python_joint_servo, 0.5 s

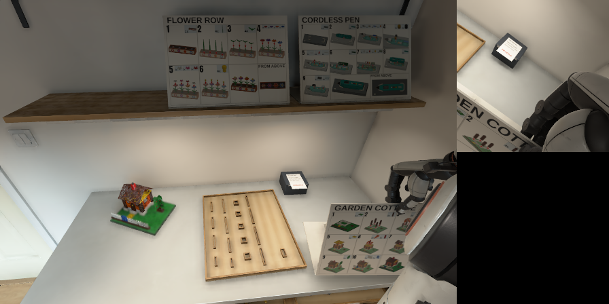R joints 57 10 93 6 72 -84, 433 -411 315, -14 1 -99, 99 -6 -14, 0, tips 22 56 176, 34 74 178, 9 74 178, -14 60 79, -31 60 72. Torso joints 516. Base. Camera 30 147 803, 84 -7 -54, -9 -100 0
arm.servo_j([0.998, 0.170, 1.632, 0.113, 1.262, -1.461])
arm.gripper.move(0.000)
arm.move_thumb(0.022, 0.056, 0.176)
arm.move_index(0.034, 0.074, 0.178)
arm.move_middle(0.009, 0.074, 0.178)
arm.move_ring(-0.014, 0.060, 0.079)
arm.move_little(-0.031, 0.060, 0.072)
torso.move(0.516)
base.move(0.000, 0.000, 0.000)

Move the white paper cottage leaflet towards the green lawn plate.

arm.servo_j([0.951, 0.116, 1.665, 0.097, 1.260, -1.403])
arm.move_thumb(0.025, 0.082, 0.165)
arm.move_index(0.030, 0.062, 0.172)
arm.move_middle(0.007, 0.061, 0.171)
arm.move_little(-0.030, 0.059, 0.072)
